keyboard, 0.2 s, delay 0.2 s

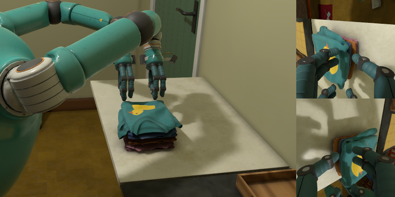R 60 532 1217, 14 81 -57, 22 -58 -78, 25, tips 0 -21 146, 12 21 147, -12 21 146. L -42 533 1195, 14 80 -58, -23 59 77, 25, tips 0 21 146, 12 -20 147, -12 -21 146. Base. Camera 1418, 2 41 91, 100 -6 0

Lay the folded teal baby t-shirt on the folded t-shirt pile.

R> d1 r9 i4 j1 L> a1 r10 i5 j1
